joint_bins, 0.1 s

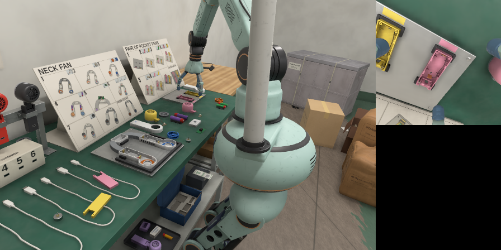R joints 41 39 97 7 38 -140, 385 -350 877, 0 0 -100, -5 100 0, 124, tips 0 -70 146, 60 35 147, -60 35 147. Torso joints 289. Base. Camera -218 847 1315, 41 -80 -44, -87 -49 8

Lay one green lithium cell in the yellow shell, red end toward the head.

138 126 137 130 123 116 191 128 129 127 125 126 128 130 127 128 128 128 128 128
